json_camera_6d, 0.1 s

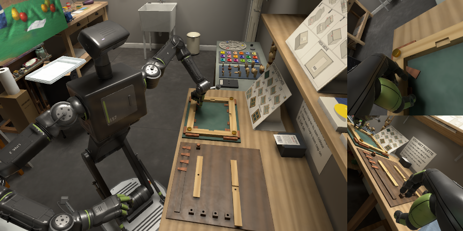R -183 345 826, 43 49 76, 69 -72 7, 36, tips 15 22 124, 24 72 125, 6 72 125, -10 40 66, -22 39 59. L 174 -80 1516, 3 79 61, 19 60 -78, 19, tips 15 -23 125, 15 -70 126, 6 -44 74, -10 -40 66, -22 -39 60. Base. Camera 926, -3 -79 -61
{"right": {"position": [-0.183, 0.345, 0.826], "rotation": [-0.582, -0.488, 0.650, 0.687, -0.723, 0.073], "gripper": 0.036, "thumb": [0.015, 0.022, 0.124], "index": [0.024, 0.072, 0.125], "middle": [0.006, 0.072, 0.125], "ring": [-0.010, 0.040, 0.066], "little": [-0.022, 0.039, 0.059]}, "left": {"position": [0.174, -0.080, 1.516], "rotation": [0.981, -0.137, 0.135, 0.191, 0.598, -0.779], "gripper": 0.019, "thumb": [0.015, -0.023, 0.125], "index": [0.015, -0.070, 0.126], "middle": [0.006, -0.044, 0.074], "ring": [-0.010, -0.040, 0.066], "little": [-0.022, -0.039, 0.060]}, "base": [0.000, 0.000, 0.000]}

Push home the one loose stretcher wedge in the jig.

{"right": {"position": [-0.183, 0.345, 0.826], "rotation": [-0.582, -0.488, 0.651, 0.687, -0.723, 0.073], "gripper": 0.036, "thumb": [0.015, 0.022, 0.124], "index": [0.024, 0.073, 0.125], "middle": [0.006, 0.073, 0.125], "ring": [-0.010, 0.040, 0.066], "little": [-0.021, 0.039, 0.059]}, "left": {"position": [0.174, -0.075, 1.520], "rotation": [0.981, -0.137, 0.135, 0.191, 0.597, -0.779], "gripper": 0.019, "thumb": [0.015, -0.024, 0.125], "index": [0.015, -0.070, 0.126], "middle": [0.006, -0.044, 0.075], "ring": [-0.010, -0.040, 0.065], "little": [-0.021, -0.039, 0.060]}, "base": [0.000, 0.000, 0.000]}
